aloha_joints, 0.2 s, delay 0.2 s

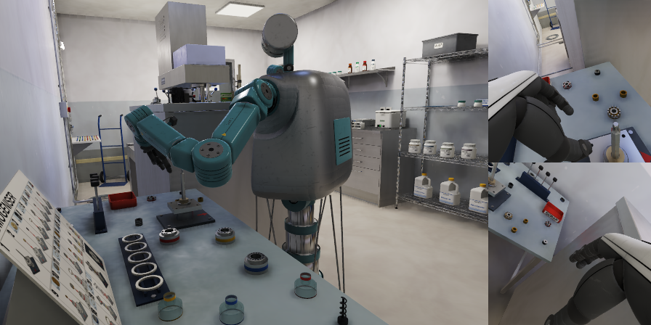R joints 67 69 -24 137 100 -89 21, 332 -228 348, 0 0 -100, 70 71 0, 96, tips 15 -12 123, 21 106 124, 4 106 125. L joints -17 55 37 120 96 -80 -1, 334 359 193, -16 -43 -89, -93 36 -1, 27, tips 15 -17 124, 15 -76 125, 6 -43 74. Torso joints 364. Base. Camera -483 1093 393, 55 -82 -18, -83 -55 -3
[-0.299, 0.956, 0.652, 2.098, 1.672, -1.404, -0.014, 0.28, 0.015, -0.017, 0.124, 0.015, -0.076, 0.125, 0.006, -0.043, 0.074, 1.173, 1.197, -0.425, 2.398, 1.744, -1.558, 0.362, 1.00, 0.015, -0.012, 0.123, 0.021, 0.106, 0.124, 0.004, 0.106, 0.125, 0.364, 0.000, 0.000, 0.000]

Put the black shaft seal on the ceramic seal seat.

[-0.232, 0.900, 0.487, 1.828, 1.502, -1.218, -0.081, 0.28, 0.015, -0.017, 0.124, 0.015, -0.077, 0.125, 0.006, -0.043, 0.073, 1.173, 1.197, -0.425, 2.397, 1.744, -1.559, 0.362, 1.00, 0.015, -0.012, 0.123, 0.021, 0.106, 0.124, 0.004, 0.106, 0.125, 0.364, 0.000, 0.000, 0.000]
